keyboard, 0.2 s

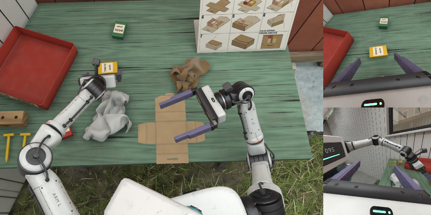R 26 860 278, -93 7 -37, -34 25 91, 128. L -251 1063 556, -6 77 64, 100 0 10, 128. Base. Camera 1144, 0 94 35, 100 0 0

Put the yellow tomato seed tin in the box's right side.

R> d1 f2 l1 L> f2 w3
